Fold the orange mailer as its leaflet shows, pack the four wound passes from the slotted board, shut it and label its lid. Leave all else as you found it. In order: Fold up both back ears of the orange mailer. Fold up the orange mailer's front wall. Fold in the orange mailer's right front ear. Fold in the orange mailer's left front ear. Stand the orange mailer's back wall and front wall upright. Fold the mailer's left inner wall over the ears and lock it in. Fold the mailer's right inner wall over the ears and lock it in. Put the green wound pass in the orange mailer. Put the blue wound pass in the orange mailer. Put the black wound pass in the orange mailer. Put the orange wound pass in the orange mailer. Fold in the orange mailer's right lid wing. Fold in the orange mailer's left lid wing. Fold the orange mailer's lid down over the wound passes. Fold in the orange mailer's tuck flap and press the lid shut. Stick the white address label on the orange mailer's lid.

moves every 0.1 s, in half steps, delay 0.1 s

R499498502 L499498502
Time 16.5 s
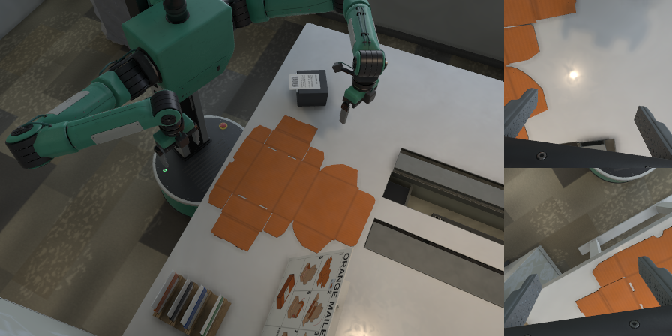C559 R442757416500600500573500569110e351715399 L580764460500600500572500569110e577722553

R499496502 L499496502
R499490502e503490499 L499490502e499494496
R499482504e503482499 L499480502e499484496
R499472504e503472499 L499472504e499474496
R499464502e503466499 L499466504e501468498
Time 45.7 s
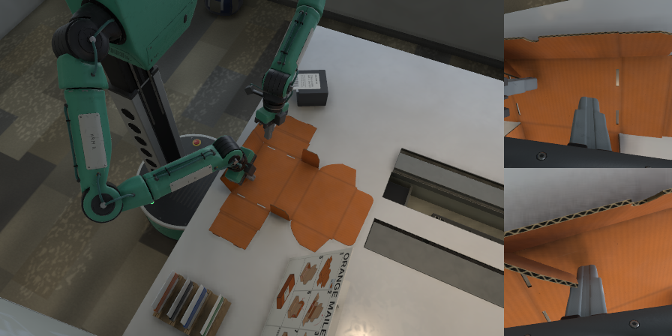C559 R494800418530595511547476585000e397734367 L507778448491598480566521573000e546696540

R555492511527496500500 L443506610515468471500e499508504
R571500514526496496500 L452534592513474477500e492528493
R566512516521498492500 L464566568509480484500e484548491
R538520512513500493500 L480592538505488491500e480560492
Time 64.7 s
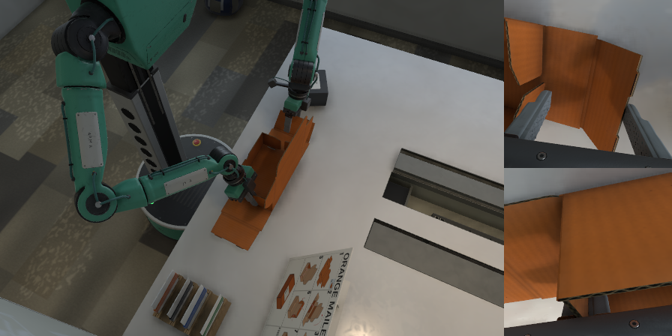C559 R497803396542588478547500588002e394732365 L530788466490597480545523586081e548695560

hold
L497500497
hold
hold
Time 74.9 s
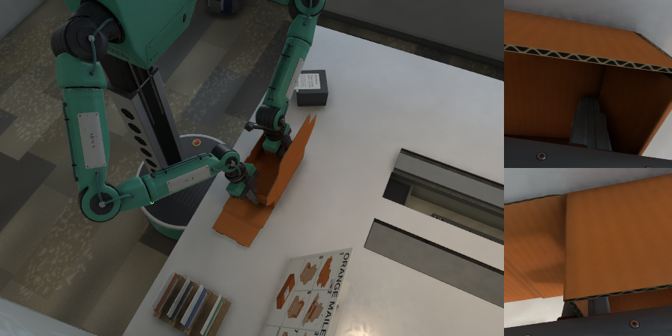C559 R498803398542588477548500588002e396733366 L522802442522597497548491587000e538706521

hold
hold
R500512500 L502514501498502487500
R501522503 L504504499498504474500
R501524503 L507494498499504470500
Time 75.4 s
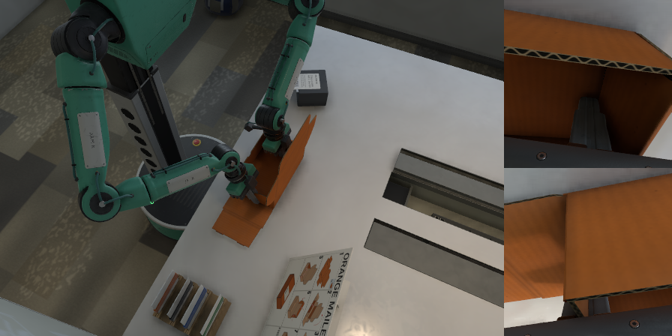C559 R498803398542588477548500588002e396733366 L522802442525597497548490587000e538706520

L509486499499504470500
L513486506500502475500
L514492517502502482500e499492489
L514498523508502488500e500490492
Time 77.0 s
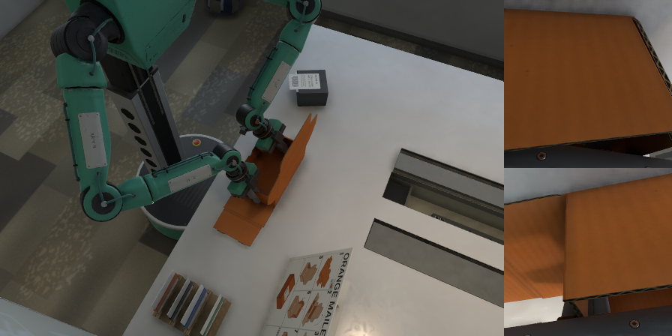C559 R499803399542588477548500588002e397734367 L527799443561579489547476585000e536705515

L503526503497502495500
Le493512496
hold
hold
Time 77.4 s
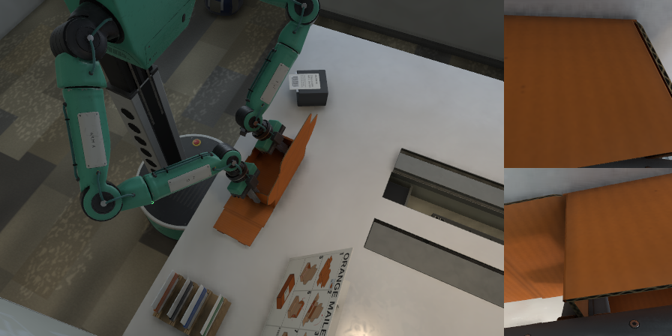C559 R499803399542588477548500588002e397734367 L527800443562578489547475585000e535706514

hold
L508516507503500490500
L512514510513502485500
L512512508
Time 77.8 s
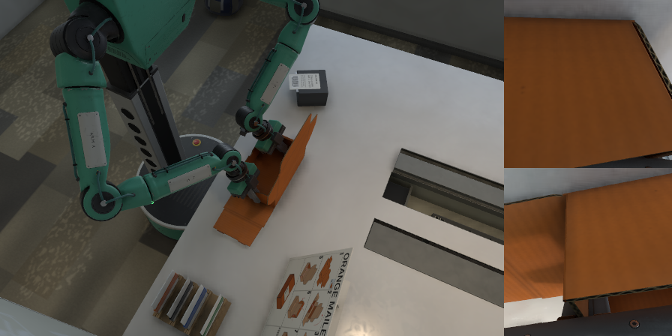C559 R499803399542588477548500588002e397734367 L527800444562578491547472584000e535705513

hold
L512512508498498493500
hold
hold
L508518500494498494500
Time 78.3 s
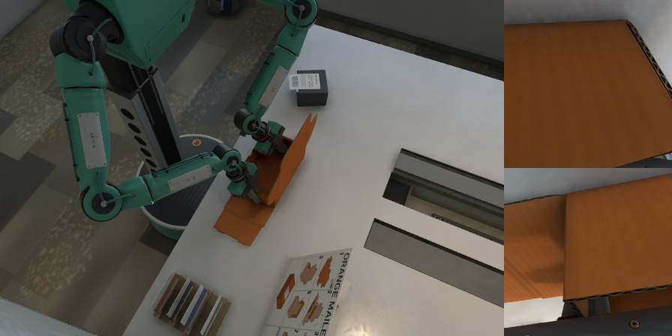C559 R499803399542588477548500588002e397734367 L527800444564576494548466581000e534706511

L505526497491498495500
L505526497492498498500
L506524500494496498500
L503512499493494508500e504500508
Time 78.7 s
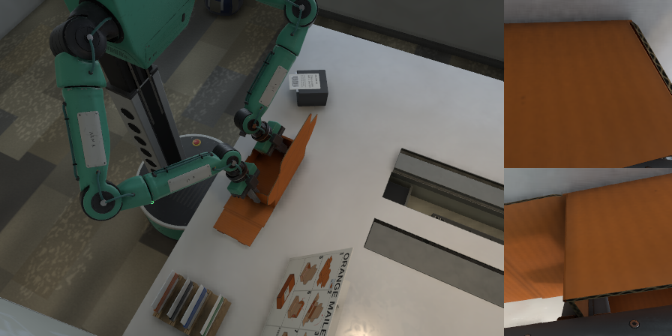C559 R499803399542588477548500588002e397734367 L527800443564577492548469582000e534706511

L499496497492492520500
L497484497490492526500
L492480498493494529500
L487488500499494531500
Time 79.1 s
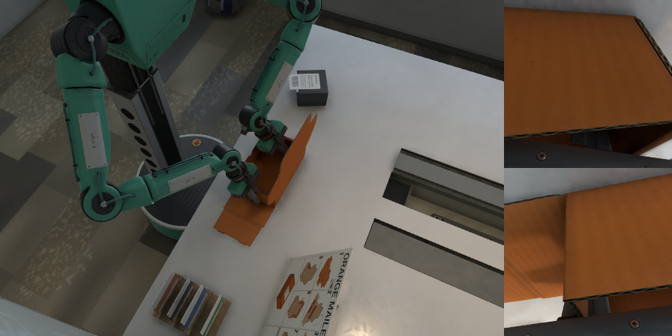C559 R499803399542588477548500588002e397734367 L526799443553584492548478585000e537704516

L487500500503494530500
L489510501505496531500e506500514
L489514501505496531500
L493516502504498522500
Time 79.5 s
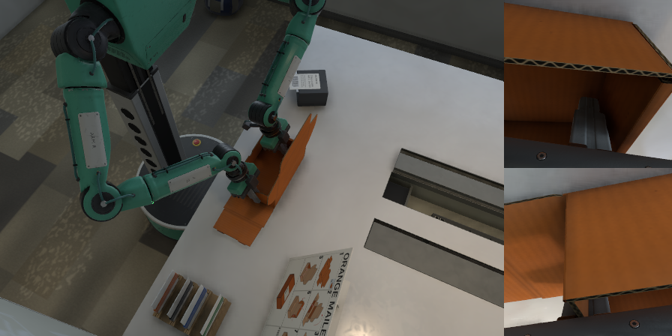C559 R499803399542588477548500588002e397734367 L524799443533594495548488587000e539703520

R498522499 L495522503502498513500
R498514499 L496526501
R498504499e503494497 L498526499
R498502499 L500524500
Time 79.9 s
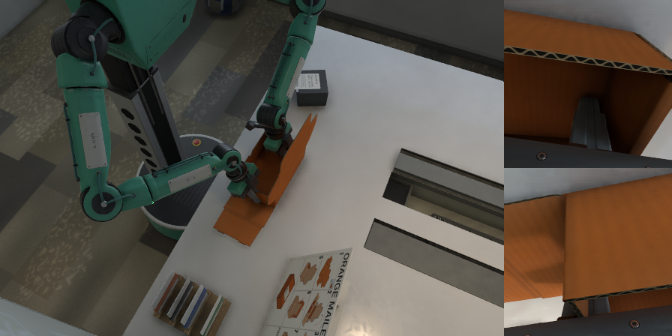C559 R499803399542588477548500588002e397734367 L523802443522597497548492587000e539705522

hold
hold
R497454503501498498540
R492406504500498500540
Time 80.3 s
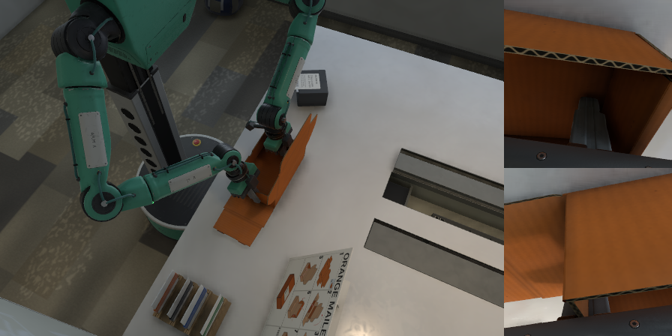C559 R499803399542588477548500588002e397733366 L523802443522597497548491587000e539705522

R487378500503498499540
R481392488505498504540e489448463 L501524503
R468430461513500519534e483440461
R457468436523500534500e478438464
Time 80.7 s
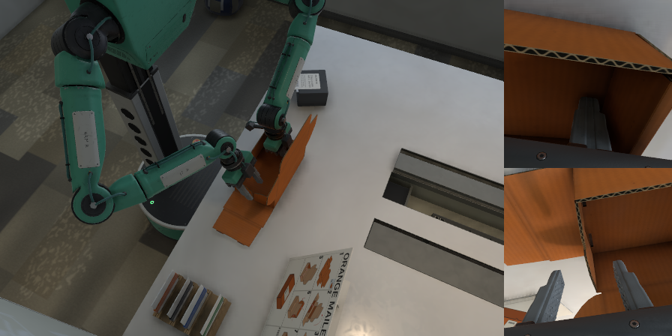C559 R496782398542588477548500588067e395726361 L523802443522597497548492587000e539706522

R447494421529500541500
R444506418531500541500
R449528428528500538500
R460552441522500530500
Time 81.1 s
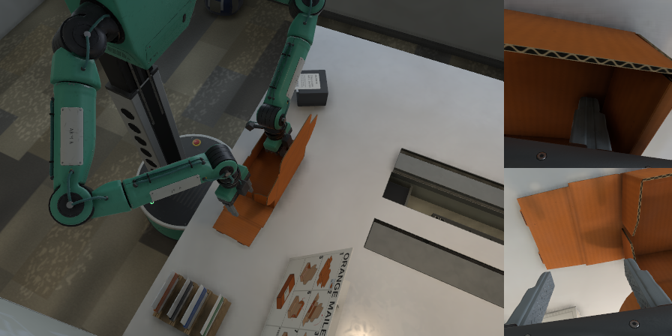C559 R486779383517598495548496588079e390714354 L523802443522597497548491587000e539705522

R478586464511500518500
R492610485
R499602497
R500572500
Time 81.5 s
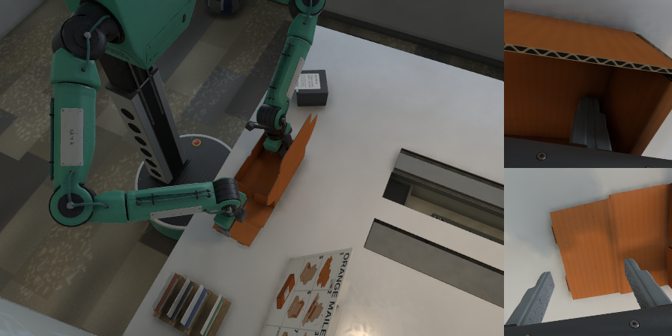C559 R480795374502600505549494587079e390717356 L523802443522597497548491587000e539705522

R502536501
R501514503
hold
hold
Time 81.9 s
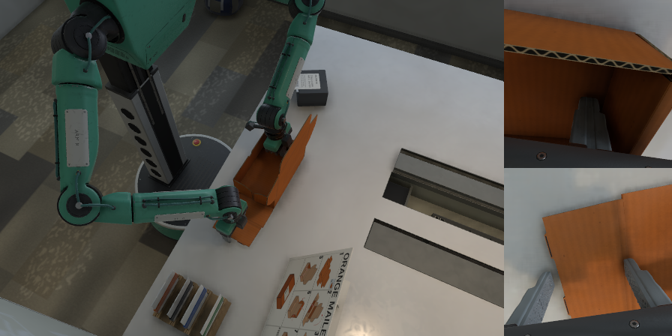C559 R480804374502600504549495587079e391721358 L523802443522597497548492587000e539705522

R505506510
R507506517505500497500
R511504524e506502500
R512502529506500495500
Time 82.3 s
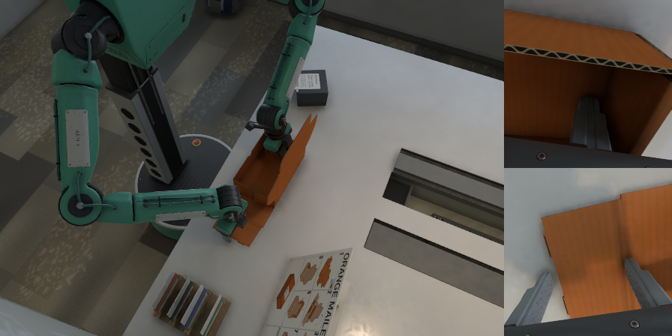C559 R480804375502600503549496587081e392721358 L523802443522597497548491587000e539705522

R509498524
R507492517
R507486517
R507480517505500497500
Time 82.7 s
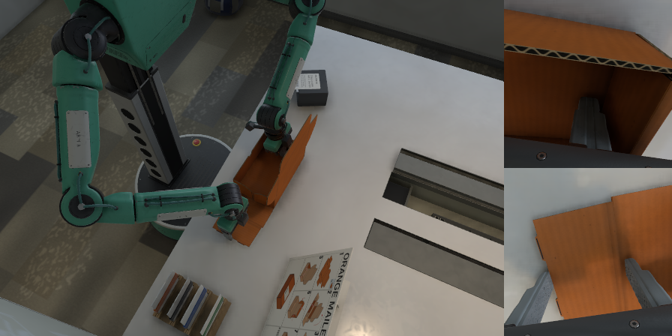C559 R481804376503600504549495587081e393721358 L523802443522597498548491587000e539705522

R509476518508500496500
R509474519510500495500
R512470523513500493500
R513466525515500492500
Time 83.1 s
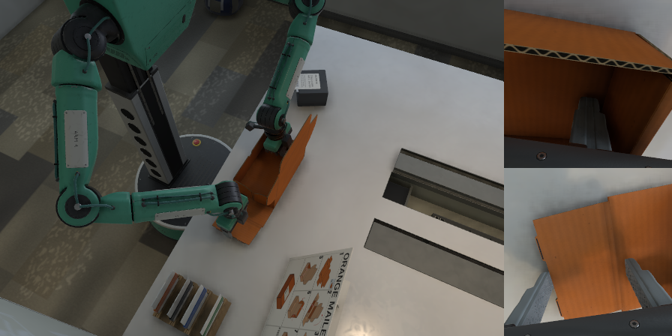C559 R481800377504600506549493587081e391720357 L523802443522597498548491587000e539705522

R514462529518498491500
R516462534518498489500
R518468537518500489500
R518478535518500491500
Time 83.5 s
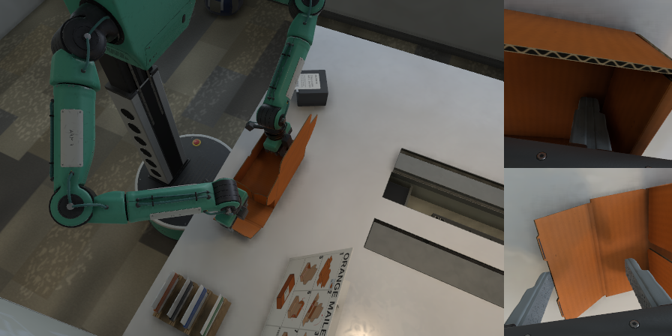C559 R483792380509599515548483586081e389717356 L523802443522597498548491587000e539705522

R518492531515500492500 L501524503500500500500
R515502526
R509504518
hold
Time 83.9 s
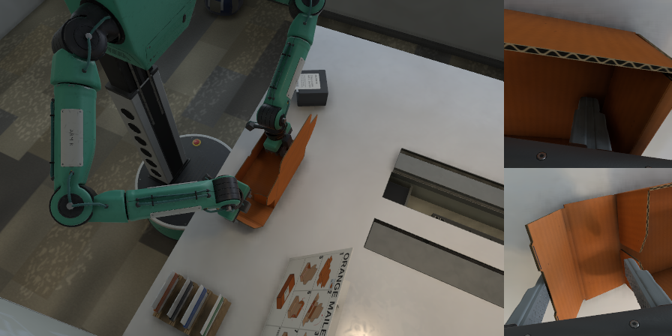C559 R486789386513596523547473584080e389718356 L523802443522598498548491587000e539706522

hold
hold
hold
R495502490500500500460
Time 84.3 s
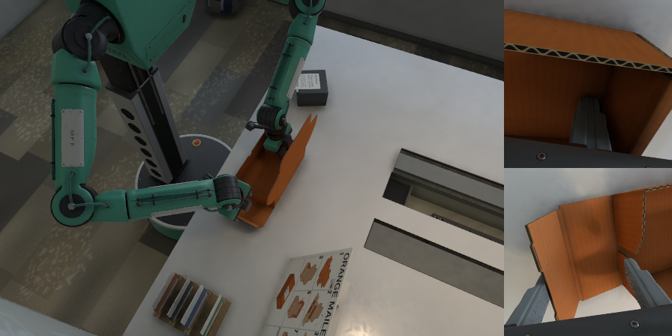C559 R487790386513596523547473584080e390719356 L523802443522598498548491587000e539706522

R488504477497500501460
R484506470497500503460
R486506471497500503500
R491502481
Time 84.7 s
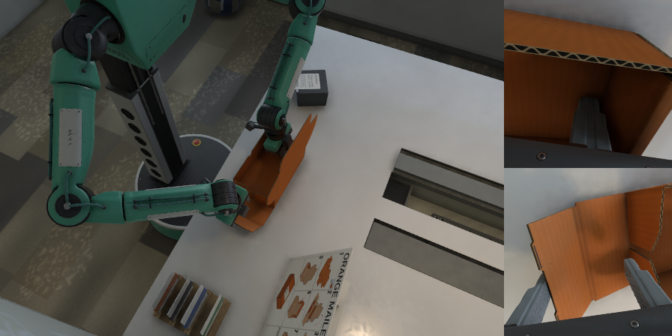C559 R484791382512597522547475584080e388718356 L523802443522598498548491587000e539706522

R497498495496500501500
R505488506490500499460
R511478512484502497460
R516466515480502496475
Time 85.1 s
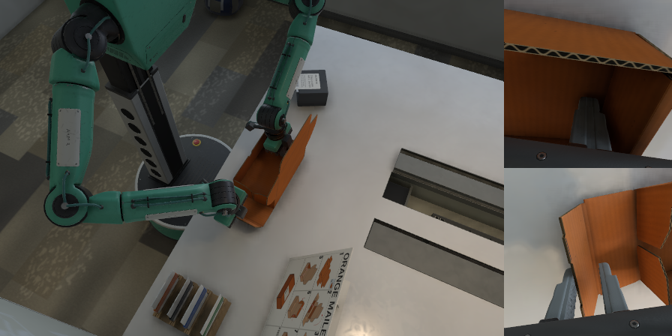C559 R483789380512598517548479585015e387717355 L523802443522598498548491587000e539706522

R517458520476502495500
R520458523472502495500
R523462526468502496500e542500500
R527466529468500496500
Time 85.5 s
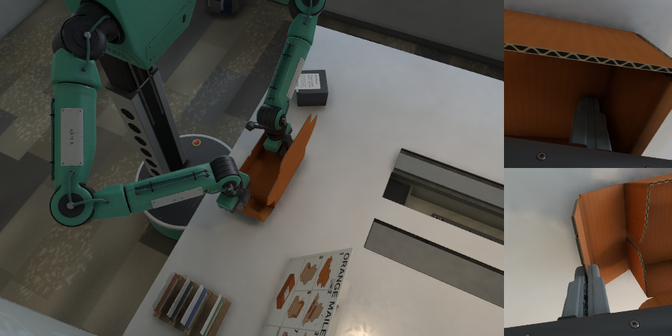C559 R487781384513599499549494587002e391716355 L523802443522598498548491587000e539706522

R527470529470500497500
R519482521480500496500
R510492507491500495500
hold
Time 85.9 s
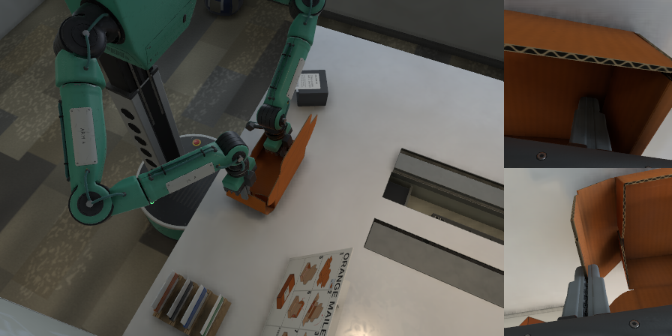C559 R490776389512598483548509587002e400717356 L523802443522598498548491587000e539706521

hold
R513504510512502483540
R523508522524502470540
R528514530532500464540
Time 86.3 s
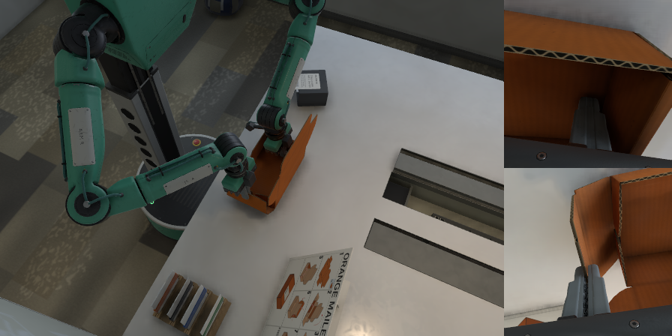C559 R491776390518598488550502587003e399717356 L523802443522597498548491587000e539706521

R533520535537500463540
R539518544534502465500
R541514550528502469500
R536496553515502478500 L499524504
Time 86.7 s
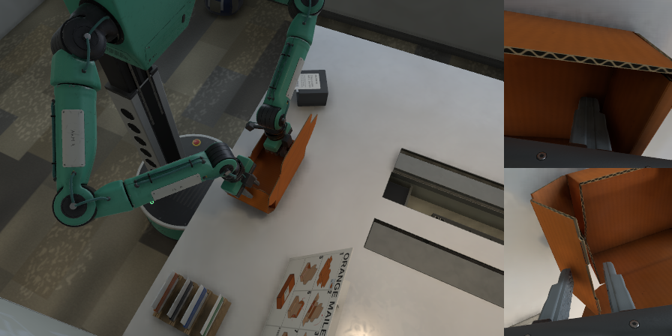C559 R497778397538592508547473584043e391719357 L523802443522597498548491587000e539706522

R533486561505504485500
R535492563499504489500
R532506558498502493500
R525522548495500496500e537528522
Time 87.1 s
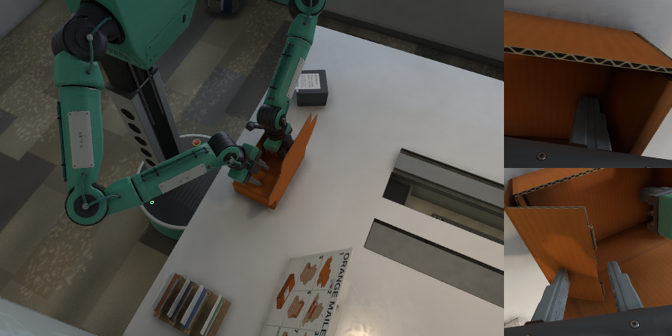C559 R504776408548588509546466582044e394725360 L523802443522597497548491587000e539706522

R517532533494500500500
R509524518
R504512508
R501504503500500500500
